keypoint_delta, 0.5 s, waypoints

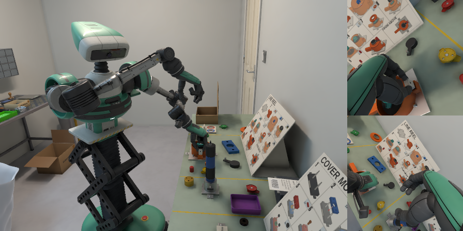R 55 278 957, 0 100 0, 94 0 35, 38, tips 15 20 124, 24 73 126, 6 74 125, -10 40 66, -21 39 60. L 104 561 1062, 4 100 0, -99 4 12, 2, tips 15 -37 123, 15 -63 125, 6 -45 63, -10 -43 56, -22 -42 51. Base. Camera 621, -2 33 94, 100 5 0

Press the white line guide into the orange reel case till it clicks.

R501500499504501503496500500t500501500i500499500m500500500r500500499l500500500 L501502500503500500494500501t507460477i510545472m500500500r500500500l500500500 B500500500
